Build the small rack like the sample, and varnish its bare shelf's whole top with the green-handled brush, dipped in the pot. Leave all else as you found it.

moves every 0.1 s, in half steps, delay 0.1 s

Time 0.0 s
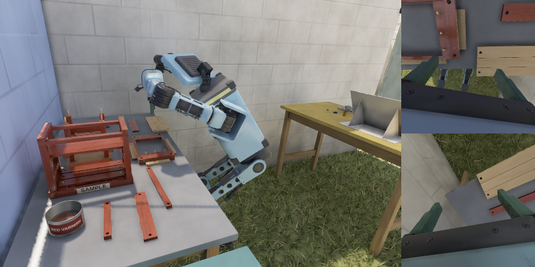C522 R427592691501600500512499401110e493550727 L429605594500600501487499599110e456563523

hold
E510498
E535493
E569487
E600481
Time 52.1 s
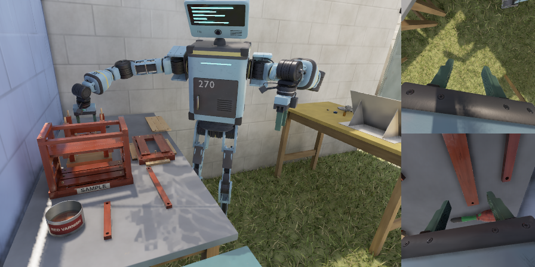C522 R339622571491597524407500463071e383547620 L579577464500600500553500585056e627538522

R507556486
R503560495
R500560500
R500550502
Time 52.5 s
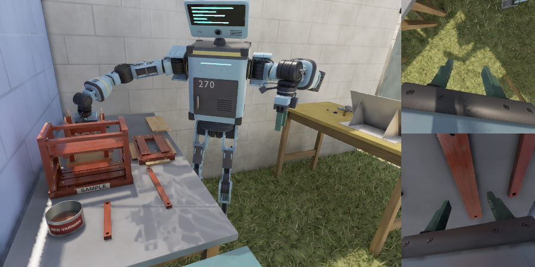C522 R341633566491597524407500463071e384553614 L579577464500600500553500585056e627538522

R500538500
R500520500
hold
hold
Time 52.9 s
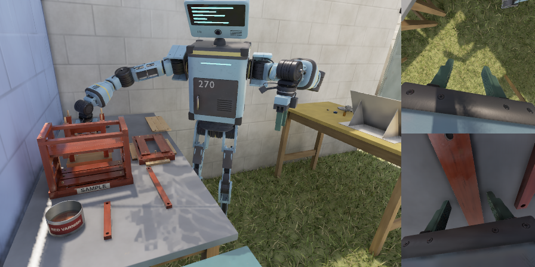C522 R341643566491597524407500463071e386557611 L579577464500600500553500585056e627538522

R500498500500500500460
R500500498500500500460
R500500498500500500460
R500500500500500500460
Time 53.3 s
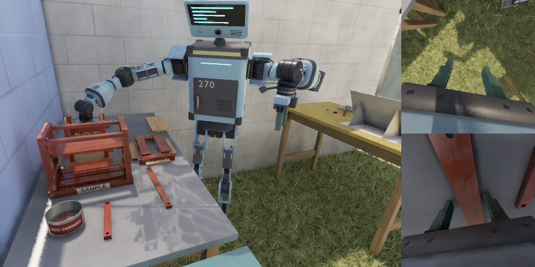C522 R341643566491597524407500463053e386557611 L579577464500600500553500585056e627538522

R500500500500500500490
R500500500500500500490
R500500500500500500490
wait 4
R500472500
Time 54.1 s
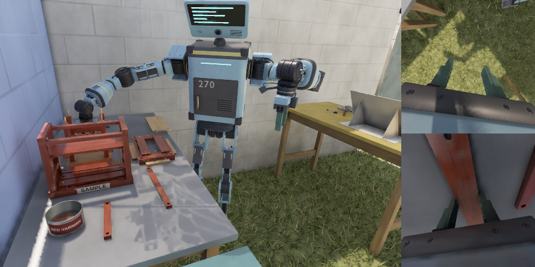C522 R341643566491597524407500463042e386557611 L579577464500600500553500585056e627538522

R500442500
R500414500
R500398500
R500388500e491454529
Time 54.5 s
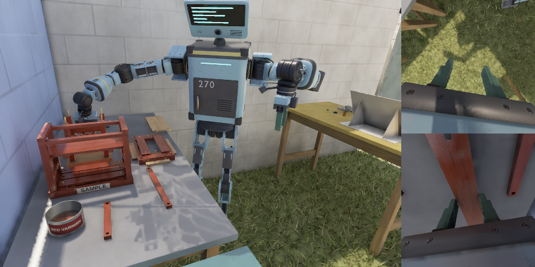C522 R341629566490597524407500463042e384552615 L579577464500600500553500585056e627538522

R502388500e493458522
R502390500
R500390500
R500388500
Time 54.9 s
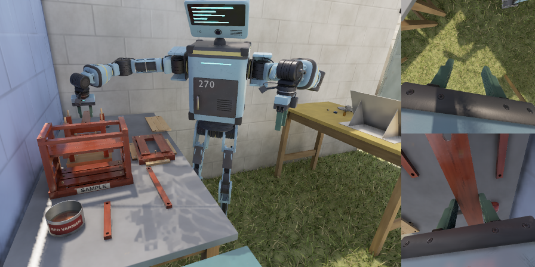C522 R342605566490597524407500463042e382543621 L579577464500600500553500585056e627538522

R503390497500498500500
R517402496500482500500
R535418493500462500500
R553448489502446500500
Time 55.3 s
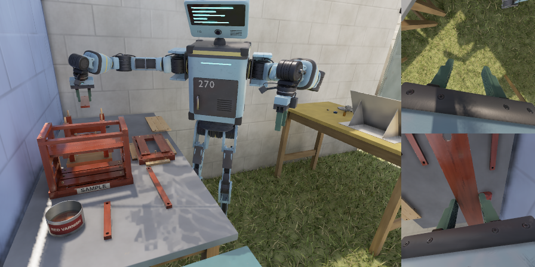C522 R344582566488597523411500454042e382539623 L579577464500600500553500585056e627538522

R564474484502436500500
R566492484500432500500
R568496483500430498500
R570498483500430498500
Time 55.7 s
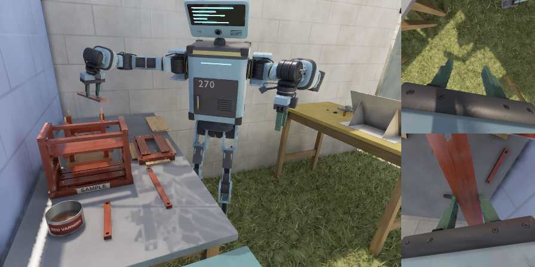C522 R358577563478596515443499418042e382537629 L579577464500600500553500585056e627538522

R572500482500430500500
R572502482502430500500
R571500480502430500500
R571500480500430498500
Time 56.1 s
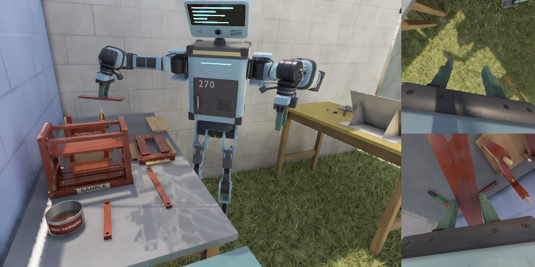C522 R373577559473596502493500400042e382537634 L579577464500600500553500585056e627538522

R572502482500430498500
R572502484500430500500
R572504482500430500500
R574508482500430500500
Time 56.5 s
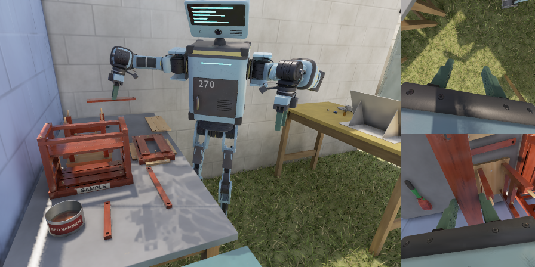C522 R389577556476596488545500411042e383536636 L579577464500600500553500585056e627538522

R574514484502430500500
R574526484502430500500
R574540484500430500500
R571564487500434500500
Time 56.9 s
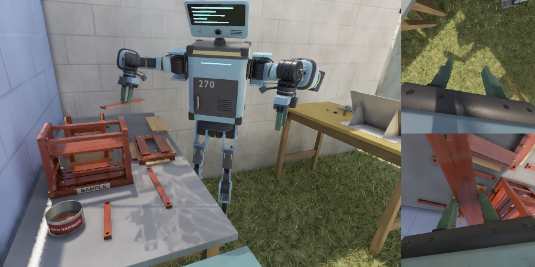C522 R405582552485597478584501446042e382537635 L579577464500600500553500585056e627538522

R569582487500438500500e497508486
R565592488500442500500
R561594489500442500500
R562600491502444500500
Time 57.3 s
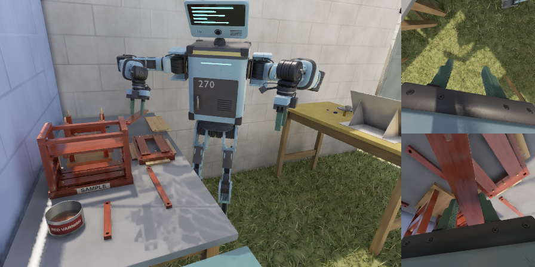C522 R420600550497597474599501490042e382539631 L579577464500600500553500585056e627538522

R559594490500446498500
R556594492500448500500
R548588494500456500500
R530570497500472500500
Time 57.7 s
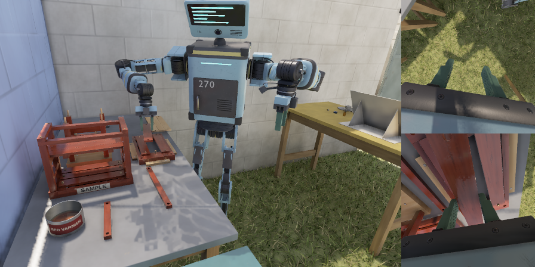C522 R433620548507597475596500529042e383546622 L579577464500600500553500585056e627538522

R512548499
R502524501500498500500
hold
hold
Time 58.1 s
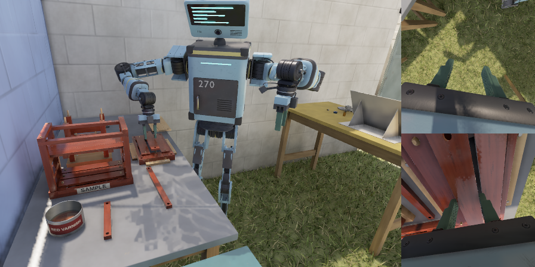C522 R435629548509597476593500537042e384551618 L579577464500600500553500585056e627538522

R500500498
hold
R500502502499500496500
R503504505501502494500
R503508505
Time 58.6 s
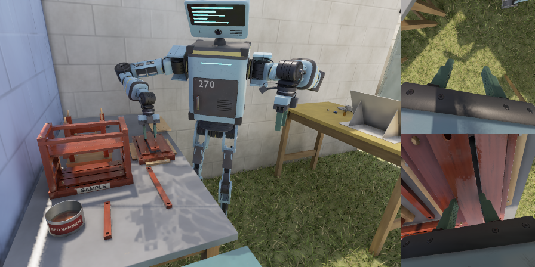C522 R435629547510597476593500537042e384551618 L579577464500600500553500585056e627538522

R500510502
R500512500
R500512500
R500512500
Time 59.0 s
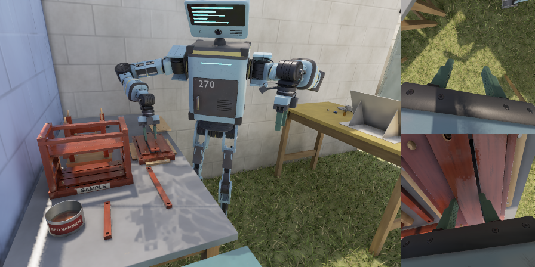C522 R436631548512596476593497536042e384552618 L579577464500600500553500585056e627538522

R500500500
R500494500
hold
hold
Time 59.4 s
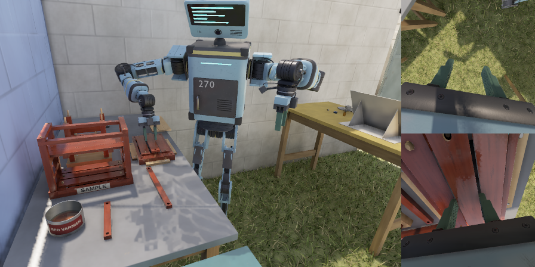C522 R436632548512596476593497536042e384552618 L579577464500600500553500585056e627538522

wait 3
R500496500
R500492500
R500496500
R500504500
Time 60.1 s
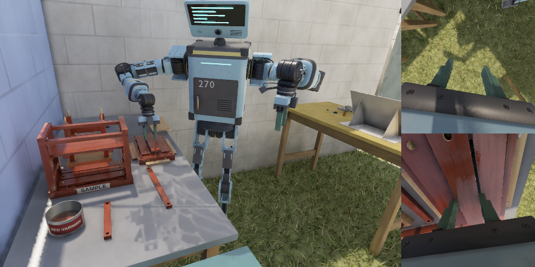C522 R436631548512596476593498536042e384552618 L579577464500600500553500585056e627538522

R500508502
R500510502
R500510500
R500510500
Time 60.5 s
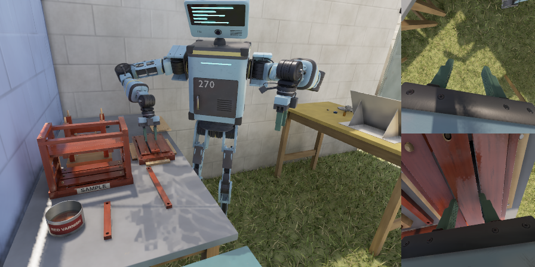C522 R436633548512596476593497536042e384552618 L579577464500600500553500585056e627538522

R500510500
R500512500
R500512500
R500500500
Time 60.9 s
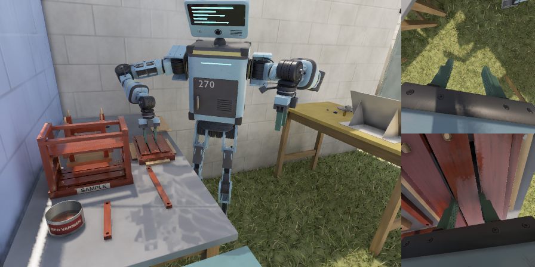C522 R436635548511596476593498536042e384553617 L579577464500600500553500585056e627538522

hold
hold
hold
hold
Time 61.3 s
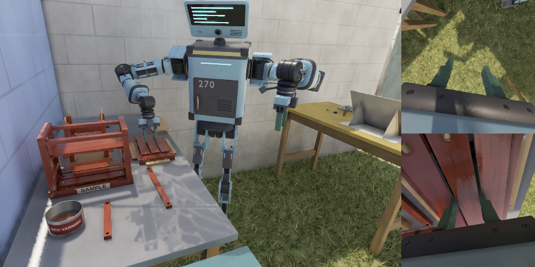C522 R436635548512596476593498536042e384553617 L579577464500600500553500585056e627538522

hold
R500500500500500500514
hold
hold
hold
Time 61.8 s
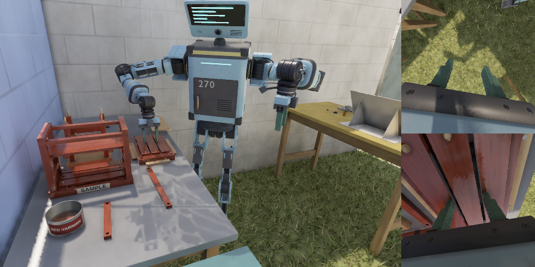C522 R436635548512596476593498537056e384553617 L579577464500600500553500585056e627538522

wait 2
R500478500
R498452499
R489428490502500501500
R483416481507500502500
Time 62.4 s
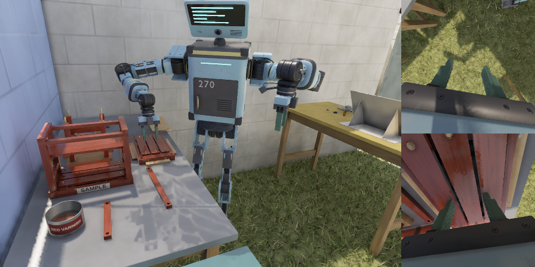C522 R436631548512596476593498536056e384551619 L579577464500600500553500585056e627538522

R477410473512500505500
R474410469514500505500
R472410468514500505500
R472410468514500507500
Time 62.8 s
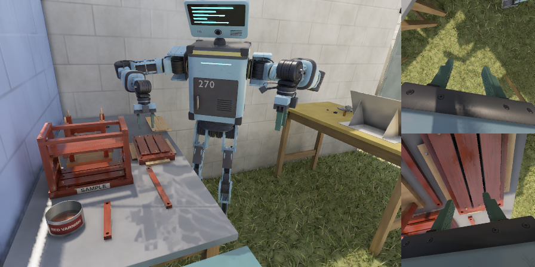C522 R431611543509598483593498536056e383546616 L579577464500600500553500585056e627538522

R472410468514500507500e506472457
R472412468514500505500e508468457
R472416470512500505500
R475426473512500505500
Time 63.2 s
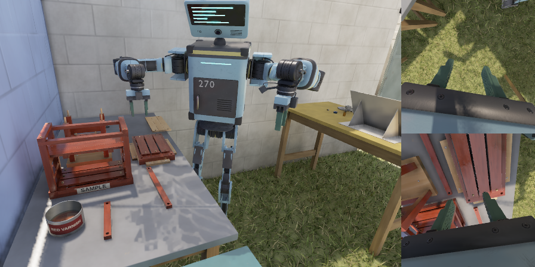C522 R424591536504600493593499536056e384540608 L579577464500600499553500585056e627538523

R481442480509500504500
R488460486505500505500
R494482493
hold
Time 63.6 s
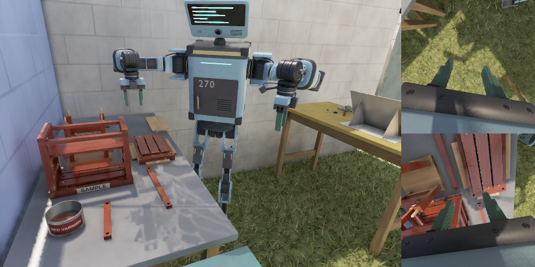C522 R420578532501600500593499537056e386537601 L579577464500600500553500585056e626538523

R498500500500500500500
hold
hold
B501502498
B502505494
